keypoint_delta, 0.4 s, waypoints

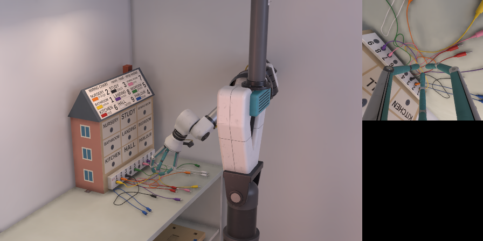R -107 943 2050, -45 86 22, -12 19 -97, 20, tips 0 -16 199, 14 8 199, -15 8 199. Base. Camera 1011, 0 33 94, 100 1 0

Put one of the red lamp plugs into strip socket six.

R487483493580538451539516479i500500500m500500500 B500500500
